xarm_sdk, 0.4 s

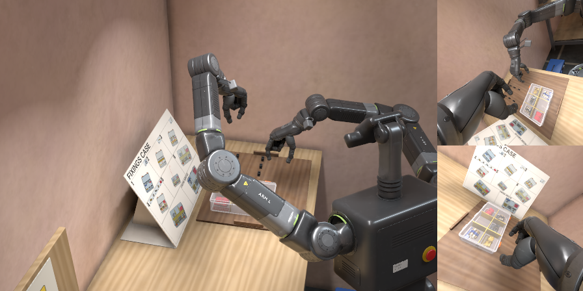R 520 70 164, -11 13 -98, 64 77 3, 32, tips 15 14 124, 15 80 126, 6 43 74, -10 40 66, -21 39 60. L 502 253 385, 0 0 -100, -26 97 0, 12, tips 15 -28 124, 15 -66 125, 6 -43 74, -10 -40 66, -21 -39 60. Camera -765 920 1221, 75 -36 -55, -44 -90 -1
right.set_servo_cartesian([520.5, 70.1, 163.6, 178.1, -9.8, 140.7])
right.set_gripper_position(284)
right.move_thumb(15.5, 14.4, 124.4)
right.move_index(15.0, 79.5, 125.9)
right.move_middle(6.4, 43.4, 74.2)
right.move_ring(-9.8, 40.4, 65.7)
right.move_little(-21.4, 39.3, 59.5)
left.set_servo_cartesian([501.8, 252.8, 384.5, 180.0, 0.0, -165.1])
left.set_gripper_position(102)
left.move_thumb(14.5, -27.8, 124.3)
left.move_index(15.4, -65.6, 125.2)
left.move_middle(6.2, -43.2, 73.6)
left.move_ring(-9.9, -40.2, 66.2)
left.move_little(-21.2, -38.7, 59.9)

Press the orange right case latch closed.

finish()
